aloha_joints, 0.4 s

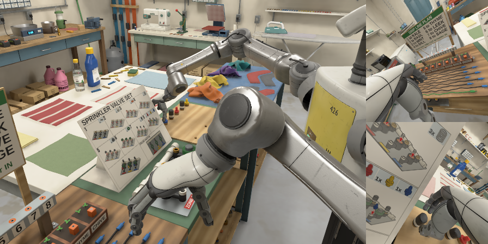R joints 73 86 -97 80 -112 42 -113, 628 -597 915, 0 0 -100, 78 -63 1, 37, tips 14 24 134, 25 77 135, 7 77 135, -11 43 71. L joints 55 86 -31 133 75 -84 61, 560 333 1179, 0 0 -100, -100 0 0, 104, tips 9 10 133, 25 -112 135, 7 -113 135, -11 -113 131. Torso joints 735. Base. Camera 560 716 1567, -4 -89 -46, -100 4 1
[0.967, 1.502, -0.549, 2.322, 1.309, -1.464, 1.071, 1.00, 0.009, 0.010, 0.133, 0.025, -0.112, 0.135, 0.007, -0.113, 0.135, -0.011, -0.113, 0.131, 1.274, 1.509, -1.684, 1.400, -1.953, 0.733, -1.973, 0.35, 0.014, 0.024, 0.134, 0.025, 0.077, 0.135, 0.007, 0.077, 0.135, -0.011, 0.043, 0.071, 0.735, 0.000, 0.000, 0.000]

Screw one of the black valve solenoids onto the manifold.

[0.967, 1.504, -0.549, 2.323, 1.310, -1.464, 1.072, 1.00, 0.009, 0.010, 0.133, 0.025, -0.112, 0.135, 0.007, -0.113, 0.135, -0.011, -0.113, 0.131, 1.247, 1.484, -1.687, 1.384, -1.980, 0.709, -1.941, 0.35, 0.013, 0.025, 0.134, 0.026, 0.077, 0.135, 0.007, 0.077, 0.135, -0.011, 0.043, 0.071, 0.735, 0.000, 0.000, 0.000]
